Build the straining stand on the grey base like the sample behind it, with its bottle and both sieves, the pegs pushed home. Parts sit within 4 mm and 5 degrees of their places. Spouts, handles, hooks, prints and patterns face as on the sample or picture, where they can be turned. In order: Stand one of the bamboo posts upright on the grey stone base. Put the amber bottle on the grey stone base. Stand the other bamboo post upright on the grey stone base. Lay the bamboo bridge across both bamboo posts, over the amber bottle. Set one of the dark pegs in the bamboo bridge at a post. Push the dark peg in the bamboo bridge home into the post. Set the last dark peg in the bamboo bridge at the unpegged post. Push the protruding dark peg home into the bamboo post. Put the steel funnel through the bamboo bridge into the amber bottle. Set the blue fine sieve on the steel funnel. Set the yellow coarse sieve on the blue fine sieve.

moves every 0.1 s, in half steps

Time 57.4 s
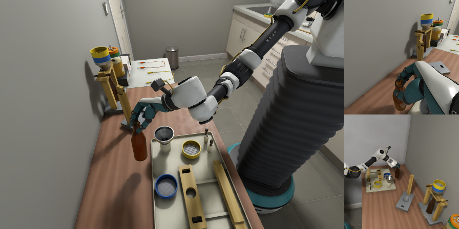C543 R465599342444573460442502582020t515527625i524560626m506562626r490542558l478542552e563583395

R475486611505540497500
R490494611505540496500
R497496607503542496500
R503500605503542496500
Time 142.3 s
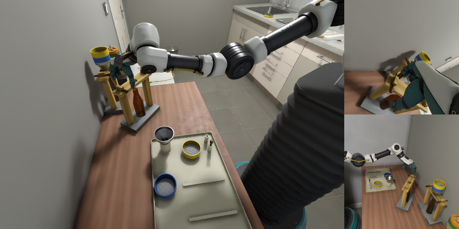C543 R449584385485598512413481546076t515501625i521593625m504592625r488593622l473592608e553563380

R555502461504464489500
R559506461504462489500
R559512461504462489500
R560518463502462490500
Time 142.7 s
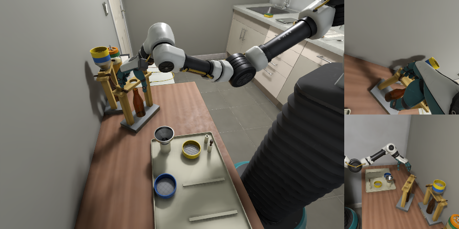C543 R460586377489599512403487521076t515501625i521593625m504592625r488593622l473592608e559574383

R563524464499462489500
R563528466499462489500
R565530469499462489500
R565532469500462491500
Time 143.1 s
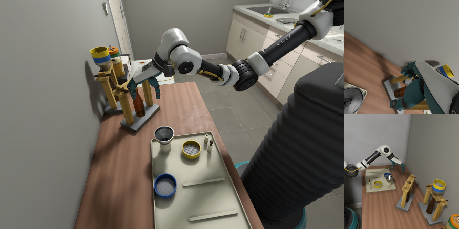C543 R473593370493599510400493495076t515501625i521593625m504592625r488593622l473592608e566583389

R570534469500460491500
R571536469498460492500
R572534470498462492500
R573534472499462494500
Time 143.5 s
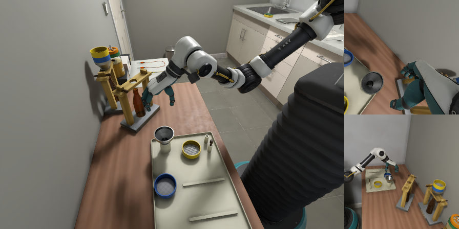C543 R487600364496600508405499468076t515501625i521593625m504592625r488593622l473592608e575590395

R575534471499460494500
R576536473497460495500
R578536474497460495500
R578536474497460495500
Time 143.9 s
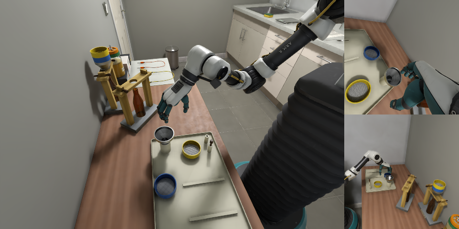C543 R502608359497600506418501443076t515501625i521593625m504592625r488593622l473592608e584596402

R579536476496460495500
R579536476496462495500
R583536479496462497500
R584536476496460497500
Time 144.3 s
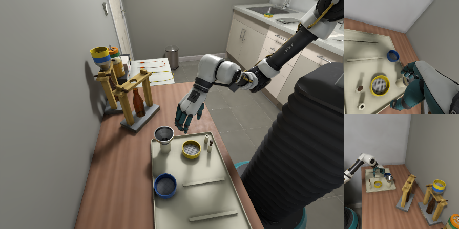C543 R518616355498600504436501423076t515501625i521593625m504592625r488593622l473592608e593600408

R583536479496460497500
R579532480494462496500
R572528484495468498500
R559524485496474497500
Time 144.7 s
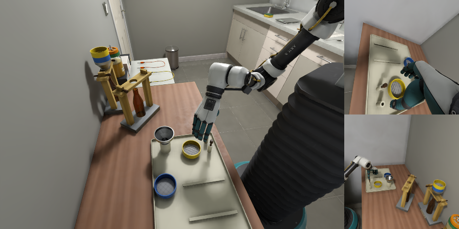C543 R533623351498600500457499410076t515501625i521593625m504592625r488593622l473592608e603602413

R543518489496480497500
R527510492497486499500
R512504497
hold
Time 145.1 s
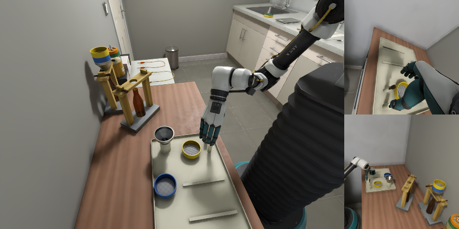C543 R537625350499600499464498407076t515501625i521593625m504592625r488593622l473592608e607603414

hold
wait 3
R498500496
hold
hold
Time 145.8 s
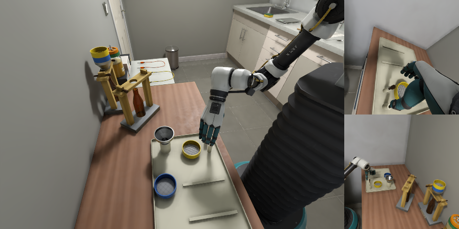C543 R537625350499600499464499407076t515501625i521593625m504592625r488593622l473592608e607603414

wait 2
Rt500498500i501503500m500502500r500497500l500502499
Rt500494500i501507500m501506500r500480495l501490502
Rt500489499i502511499m502510500r501456478l505462496
Rt500489498i502507500m502512500r502453454l507448472
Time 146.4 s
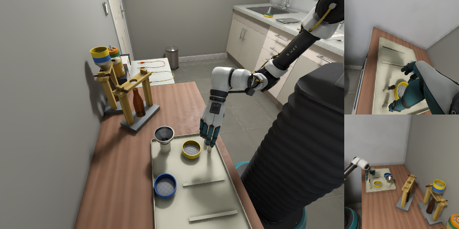C543 R537625350499600499464498407093t515493624i522602625m505600625r489558608l476564610e607603414

Ri502506499r501471452l504462451
Rl501487457
Rl499501480
Rr501500498l500502494
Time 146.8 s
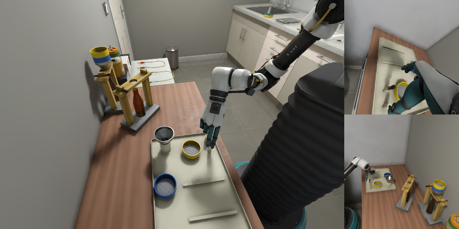C543 R537625350499600499464498407096t515488623i524606624m506606625r490541567l478539561e607603414

Rr501500499l501501497
Rl501500498
Rl500500499
Rr500500499
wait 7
Rt500518502i500488501m500488500
hold
Rt500515501i500487500m500488500
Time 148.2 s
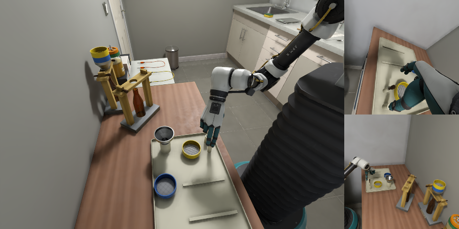C543 R537625350499600499464498407080t515501625i524596626m506597625r490540566l478539560e607603414

Rt500511500i500489500m500488500
Rt500512500i500488500m500488500
Rt500513500i500488500m500488500
Rt500511500i500488500m500488500
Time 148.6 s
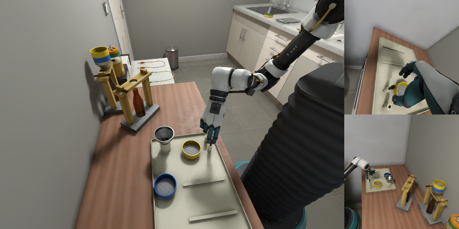C543 R537625350499600499464498407052t515515625i524582625m506583625r490540566l478539560e607603414

Rt500509500i500488500m500488500
Rt500501500i500498500m500498500
Rt501516496i499492498m500492497r500500498l501500498
Rt500503499i500497499m500497499r499500500l501500500
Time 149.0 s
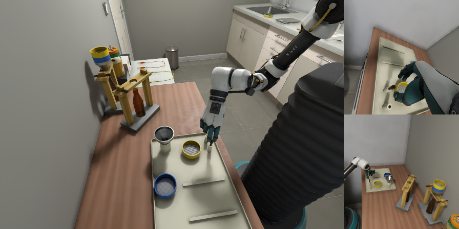C543 R537625350499600499464498407034t515524624i524572625m506573625r490541566l479539559e607603414

Rt501518495i499489498m500489497r500500498l500500499
Rt499495501i500500501m500499501r500500501l500500501
Rt500507499i500498500m500497500r500500499l500500499
Rt499490502i501504501m500503502r500500501l500500501
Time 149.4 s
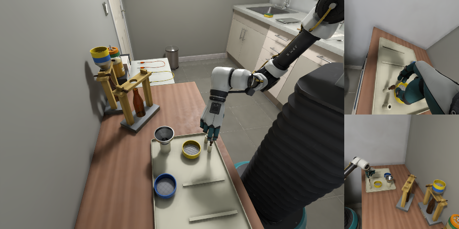C543 R537625350499600499464498407020t515531623i523567625m506567624r490540565l479539559e607603414

Rt500494502r500500501
Ri500502501
Rt500497501
hold
R501500497
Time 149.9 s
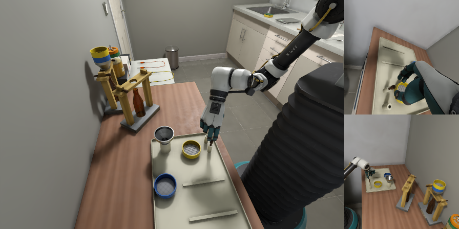C543 R537625350499600499464498407028t515525625i524569626m506568625r490540566l478539560e607603414

R502514495502500499500
R502530495
R502536495
R501534497
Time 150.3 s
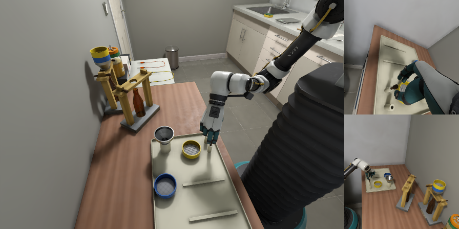C543 R537630349500600499464499407028t515525625i524569626m506569625r490540566l478539560e609604411

R501528497
R502522499
R502512499
hold
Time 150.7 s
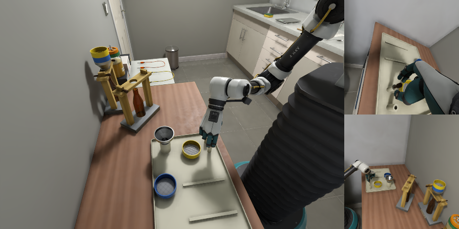C543 R537635349500600499464499407028t515525625i524569626m506569625r490540566l478539560e611605411

hold
hold
Rt500506500i500495500m500496500
hold
Rt500506500i500494500m500495500
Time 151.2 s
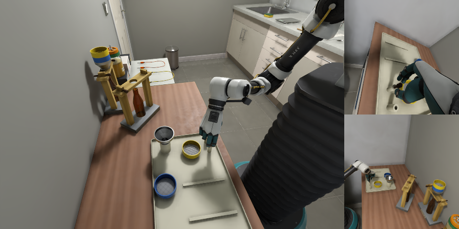C543 R537635349500600499464499407020t515530625i524564626m506565625r490540566l478539560e611605411

Rt500505500i500494500m500495500
Rt500505500i500494500m500495500
Rt500505500i500494500m500495500
Rt500505500i500494500m500495500
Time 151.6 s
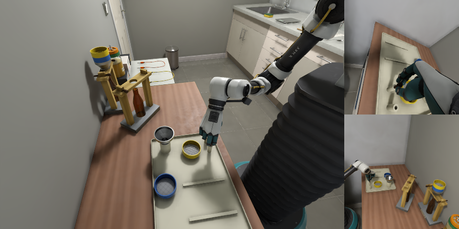C543 R537635349500600499464499407008t515535625i524558626m506559625r490540566l478539560e611605411

Rt500505500i500494500m500495500
Rt500502499i500498499m500500499
Rt500507497i499498498m500498498r500500499l501500499
Rt501510496i499497498m500497498r500500497l501500497
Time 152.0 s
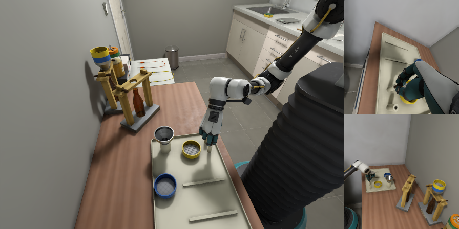C543 R537635349500600499464499407005t515537624i524556625m506559625r490540566l479539559e611605411

hold
Rt501508498r500500497l501500497
Rr500500497l501500497
Rm500495498
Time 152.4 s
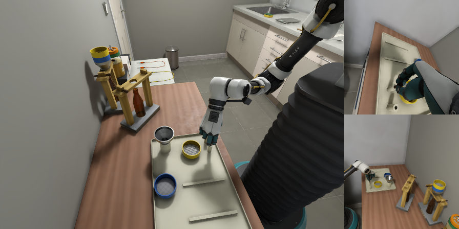C543 R537635349500600499464499407005t515538624i524555625m506559625r490540561l479539555e611605411

Rr500500497l500500498
Rr500500497l500500498
R501494497
R501480497
R501460497m500496498r499501498l500501499
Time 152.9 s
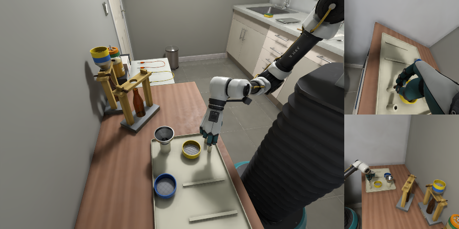C543 R537634349500600499464499407005t516537624i524555625m506558625r491540558l479539553e610605411

R499440498
R500432500503500501500
R493440508509496505500t500508497r500501499l500501499
R487456519515490508500
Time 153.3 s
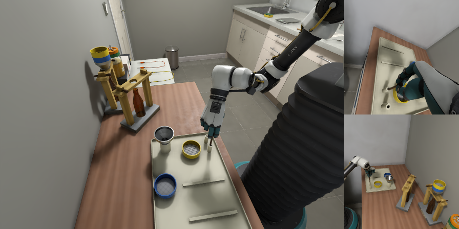C543 R536623350498600502465501406005t516538624i524555625m506558625r490541557l479540552e605603412

R476472529521484512500
R471480536527482516500t500507498r500502499l500501499
R468484539530480517500
R470486540532480516500
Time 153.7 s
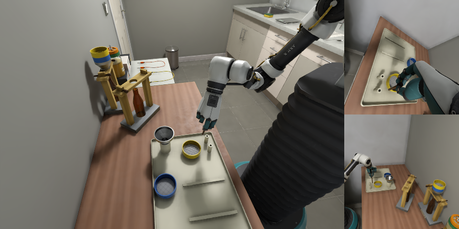C543 R530618358487598518475514404005t515537624i524555625m506558625r490543556l478542551e600602411

R469486543532478516500
R471486542532478516500
R469486543532478516500
R469486543532480516500
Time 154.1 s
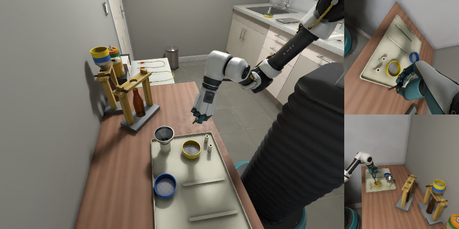C543 R524616367473590535487533406005t515537624i524555625m506558625r490543556l478542550e596601409

R469486543532480516500
R469484543532478516500
R469484543533478513500
R469484543533478513500
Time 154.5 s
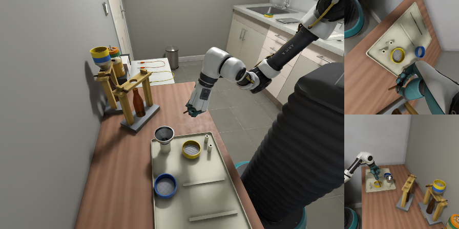C543 R516613377458577548496551414005t515537624i524555625m506558625r490543556l478542550e593600407

R469484543533480513500
R469484543534480515500
R470482540533480513500
R472482540535480512500
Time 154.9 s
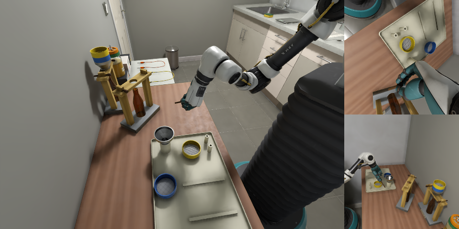C543 R509610386444561557502569428005t515537624i524555625m506558625r490543556l478542550e592600407

R470482540535480512500
R470482540534480511500
R470482540534480511500
R471482538534482511500
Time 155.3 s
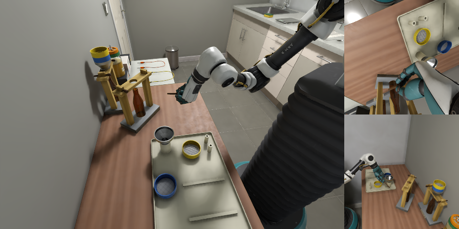C543 R503606395432542560505584446005t515537624i524555625m506558625r490543556l478542550e592599408

R473482537536482512500
R473480537536482510500
R473480537536482510500
R472480535536482510500
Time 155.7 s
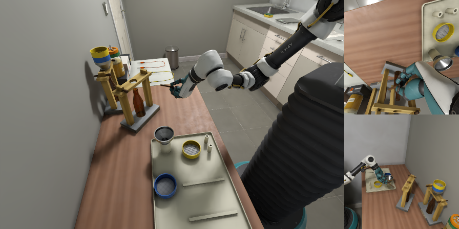C543 R496602402423523559504595469005t515537624i524555625m506558625r490543556l478542550e592599411

R472480535536482510500
R473480532535484508500
R476482529532486507500
R481486525525488506500
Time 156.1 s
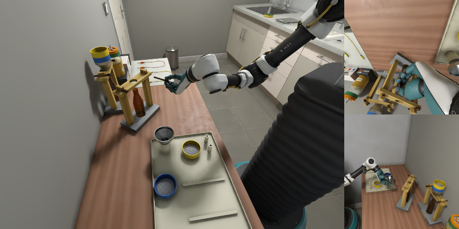C543 R490598409415505553501600492005t515537624i524555625m506558625r490543556l478542550e593598415

R479490521517492503500
R477492517510496502500
R483494510
hold
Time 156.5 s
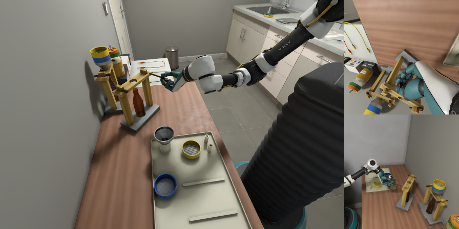C543 R486596413413499550499600501005t515537624i524555625m506558625r490543556l478542550e591596418

hold
hold
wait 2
R497496499499498498500
R494494501498498496500
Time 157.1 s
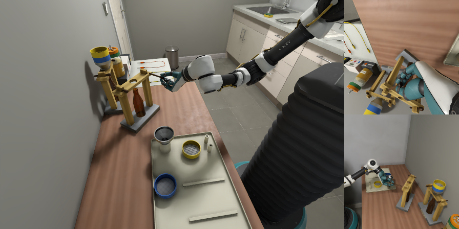C543 R486596413413499550500600501005t515537624i524555625m506558625r490543556l478542550e591596418

R492494502
R493496503
R493498503
R495498503
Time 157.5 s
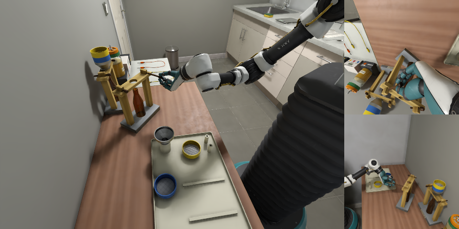C543 R484596414413501549501600500005t515537624i524555625m506558625r490543556l478542550e589595418

R496498502
hold
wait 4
R504496498
hold
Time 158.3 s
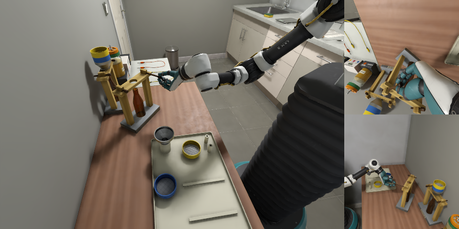C543 R483596414413501549501600500005t515537624i524555625m506558625r490543556l478542550e589595419

hold
hold
R499498498499500498500
R497498499
R496496500
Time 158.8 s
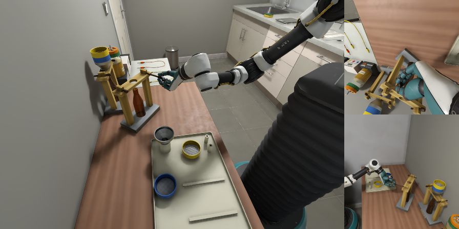C543 R483597414413502549502600500005t515537624i524555625m506558625r490543556l478542550e589595419

R496496502
R495496503
R495496503
R493496503
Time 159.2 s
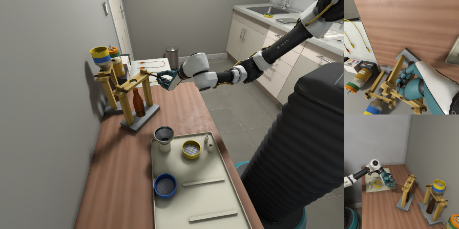C543 R481596415413502549502600499005t515537624i524555625m506558625r490543556l478542550e588594419

R495496503
hold
hold
R500498500
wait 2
R505496496
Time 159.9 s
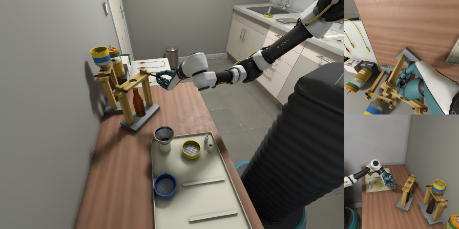C543 R481596415413502549502600499005t515537624i524555625m506558625r490543556l478542550e587594419

R508496494
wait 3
Rt500504499i500498499m500498499
Rt499500500i500499500m500499500
Rt500498500i500502500m500502500
Rt500496500i500505500m500504500
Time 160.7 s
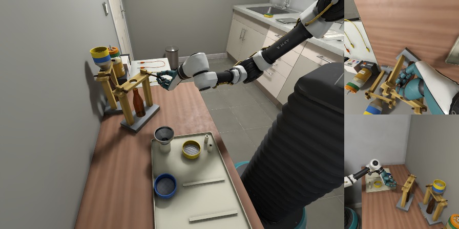C543 R481596415413502549502600499007t515536625i524556625m506559625r490543556l478542550e588594419

Rt500490500i501512500m500510500r500499502l500499501
Ri500511500m500510500r500497503l501498505
Ri499507500m500504500r500499505l500499504
Rt500498500r500499503l501498504
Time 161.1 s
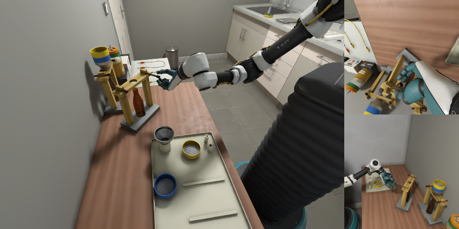C543 R481596415413502549502600499027t515527625i524567625m506569625r490541559l478540554e588594419

Rr500501505l501499504
Rr500499505l501499504
Rr500499505
Rr500500502
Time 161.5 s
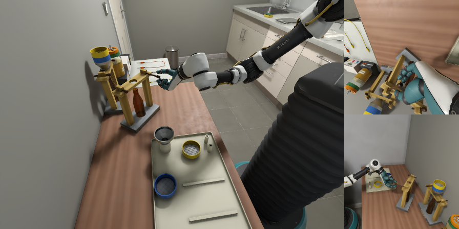C543 R481596415413502549502600499026t515526625i523568625m506567625r490540565l479539559e588594419

Rr500500501l500500501
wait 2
R521496488
R538496478498502501500
R548492471493506503500
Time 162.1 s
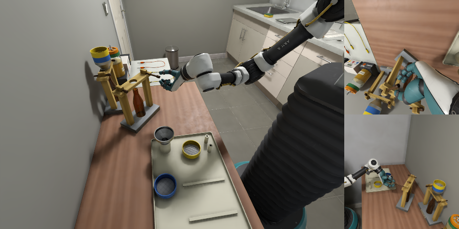C543 R486596412413502550501600498026t515526625i523568625m506567625r490540566l479539559e590595418

R545488472487512506500
R530484479480518509500
R516484488475522512500
R504480494471524514500
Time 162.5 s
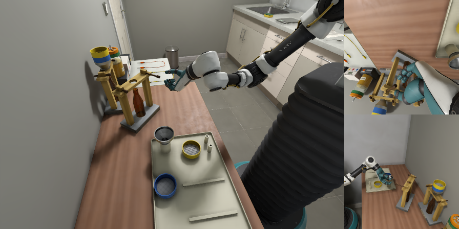C543 R491594409420504560494599484026t515526625i523568625m506567625r490540566l479539559e592597415

R503480496471526514500
R501478497471526514500
R500480496474526515500
R499480498474526515500
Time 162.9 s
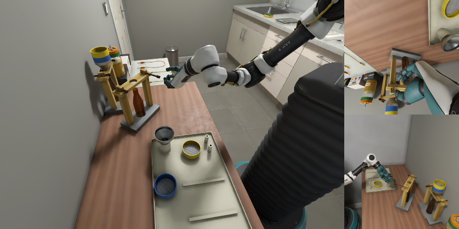C543 R492591409431510572480592468026t515526625i523568625m506567625r490540566l479539559e588596413

R499480498473526513500
R497480499473526513500
R496480500472526515500
R494480501474526515500
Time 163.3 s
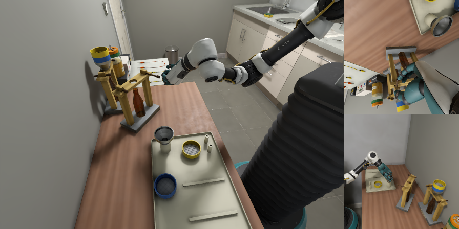C543 R491588410444519580464582456026t515526625i523568625m506567625r490540566l479539559e584594412

R495480503474526515500
R495482503474526515500
R493482503474526515500
R493482503474528515500
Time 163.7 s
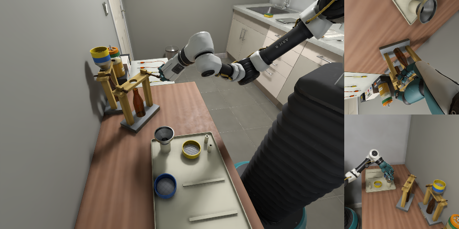C543 R490585411457529585448569450026t515526625i523568625m506567625r490540566l479539559e580592412

R493482503473528513500
R491484504474528515500
R491484504474526515500
R491486504474526515500
